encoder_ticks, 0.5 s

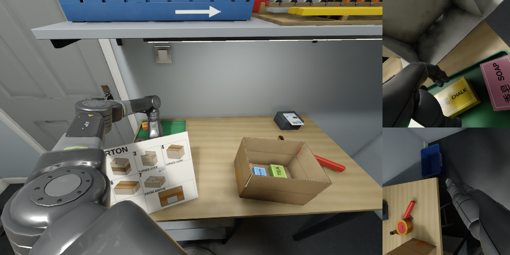R joints 31 61 13 75 79 -93 79, 480 -527 324, 42 82 -38, 42 -55 -72, 30, tips 55 104 74, 27 144 97, 4 153 102, -18 145 97, -40 122 85. L joints 67 63 -89 54 112 -95 -148, 363 526 54, 6 6 -100, 69 72 9, 68, tips 15 -5 124, 24 -89 125, 6 -88 126, -10 -41 66, -21 -40 59. Torso joints 374. Base. Head 37 42. Camera 59 50 652, 59 44 -68, 60 -80 0
2403,2739,2201,2904,2945,985,2950,30,55,104,74,27,144,97,4,153,102,-18,145,97,-40,122,85,2811,2770,1031,2657,3320,972,370,68,15,-5,124,24,-89,125,6,-88,126,-10,-41,66,-21,-40,59,374,0,0,2048,2465,2530

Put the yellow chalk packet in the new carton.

2403,2739,2201,2904,2945,985,2950,29,56,104,74,27,144,97,4,153,102,-17,144,98,-40,122,86,2772,2736,1035,2601,3321,998,335,67,15,-7,124,24,-88,125,6,-86,126,-10,-41,66,-21,-40,59,374,0,0,2048,2464,2530
